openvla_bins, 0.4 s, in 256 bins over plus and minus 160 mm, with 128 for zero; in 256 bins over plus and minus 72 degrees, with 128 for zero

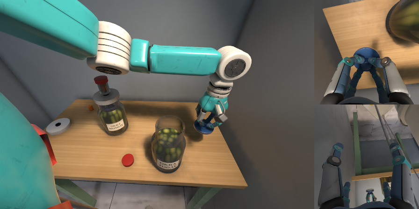R 197 443 174, -9 11 99, -65 -76 3, 126, tips 0 -73 123, 72 0 123, 0 72 123, -72 0 123. L 177 64 405, 0 78 63, -84 34 -43, 17, tips 0 15 123, 16 0 123, 0 -16 123, -15 0 122. Base. Head 40 38. Camera 1186, 0 -79 -62

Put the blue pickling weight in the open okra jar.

128 128 128 128 128 128 255 128 128 128 128 128 128 128 128 128 128 128 128 103 86 79 127 141 139 3 128 128 128 128 128 128 128 128 128 128 128 128 128 128 128 128 128
